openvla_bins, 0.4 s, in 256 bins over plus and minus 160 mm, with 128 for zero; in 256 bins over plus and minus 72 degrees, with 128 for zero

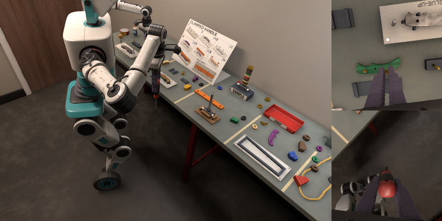R -45 -109 1028, -5 72 69, -22 67 -71, 33. L -139 -475 1670, -5 72 69, -66 -54 52, 8. Base. Camera 889, 5 -72 -70

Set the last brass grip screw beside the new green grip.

128 128 128 128 128 128 0 124 133 143 128 128 128 11 128 128 128
